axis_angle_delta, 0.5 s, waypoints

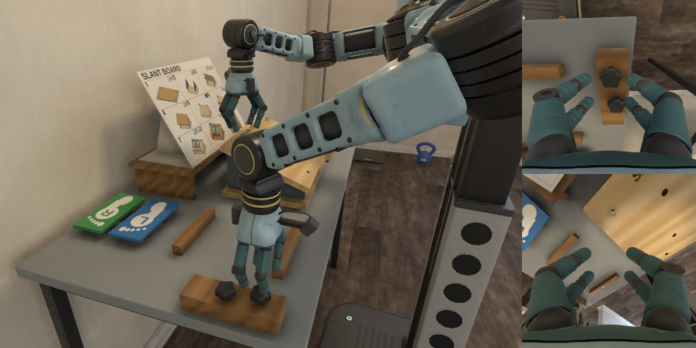R 466 63 243, -1 0 -100, -58 -82 0, 44, tips 19 -30 131, 19 30 131, -19 30 131, -19 -30 131. L 256 426 100, 1 0 -100, -5 100 0, 44, tips 19 30 131, 19 -30 131, -19 -30 131, -19 30 131. Base. Camera 71 847 499, 36 -83 -42, -92 -40 0

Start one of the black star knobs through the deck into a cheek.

right position: 0.1 -0.2 -0.1; gripper: 4.4; thumb: 0.0 0.0 0.0; index: 0.0 0.0 0.0; middle: 0.0 0.0 0.0; ring: 0.0 -0.1 0.0
left position: -0.2 0.3 -4.0; rotation: 0.18 0.12 0.98 1.9; thumb: 0.0 0.0 0.0; index: 0.0 0.0 0.0; middle: 0.0 0.0 0.0; ring: 0.0 0.0 0.0
base: 0.0 0.0 0.0
